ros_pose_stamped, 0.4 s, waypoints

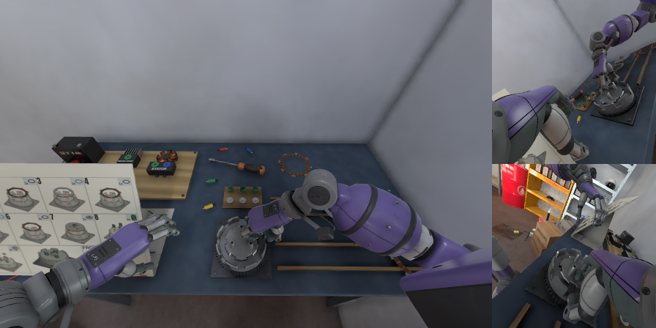R 297 -102 40, -11 9 -99, 25 97 6, 16, tips 17 24 106, 17 66 108, 6 44 72, -10 40 64. L 310 128 116, 25 -30 -92, -58 71 -39, 70, tips 15 -4 125, 21 -89 125, 4 -89 125, -12 -90 122. Base. Camera 132 -20 539, 65 -17 -74, -25 -97 0
right_pose: {position: {x: 0.2967, y: -0.1023, z: 0.0400}, orientation: {x: -0.127, y: -0.990, z: -0.036, w: 0.059}}
right_gripper: {position: 0.0161}
right_thumb: {thumb_x: 0.0166, thumb_y: 0.0239, thumb_z: 0.1065}
right_index: {index_x: 0.0173, index_y: 0.0664, index_z: 0.1077}
right_middle: {middle_x: 0.0064, middle_y: 0.0436, middle_z: 0.0721}
right_ring: {ring_x: -0.0100, ring_y: 0.0399, ring_z: 0.0642}
left_pose: {position: {x: 0.3103, y: 0.1280, z: 0.1162}, orientation: {x: -0.329, y: 0.923, z: -0.186, w: 0.068}}
left_gripper: {position: 0.0699}
left_thumb: {thumb_x: 0.0150, thumb_y: -0.0043, thumb_z: 0.1246}
left_index: {index_x: 0.0210, index_y: -0.0892, index_z: 0.1254}
left_middle: {middle_x: 0.0041, middle_y: -0.0890, middle_z: 0.1253}
left_ring: {ring_x: -0.0124, ring_y: -0.0902, ring_z: 0.1216}
base: {forward: 0.0000, left: 0.0000, turn_left: 0.000}

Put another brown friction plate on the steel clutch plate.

right_pose: {position: {x: 0.2965, y: -0.1021, z: 0.0401}, orientation: {x: -0.126, y: -0.990, z: -0.036, w: 0.059}}
right_gripper: {position: 0.0127}
right_thumb: {thumb_x: 0.0176, thumb_y: 0.0274, thumb_z: 0.1063}
right_index: {index_x: 0.0171, index_y: 0.0665, index_z: 0.1080}
right_middle: {middle_x: 0.0064, middle_y: 0.0437, middle_z: 0.0733}
right_ring: {ring_x: -0.0100, ring_y: 0.0400, ring_z: 0.0663}
left_pose: {position: {x: 0.3103, y: 0.1281, z: 0.1162}, orientation: {x: -0.329, y: 0.923, z: -0.186, w: 0.068}}
left_gripper: {position: 0.0700}
left_thumb: {thumb_x: 0.0152, thumb_y: -0.0048, thumb_z: 0.1248}
left_index: {index_x: 0.0209, index_y: -0.0897, index_z: 0.1253}
left_middle: {middle_x: 0.0041, middle_y: -0.0899, middle_z: 0.1253}
left_ring: {ring_x: -0.0125, ring_y: -0.0904, ring_z: 0.1216}
base: {forward: -0.0001, left: 0.0000, turn_left: 0.000}
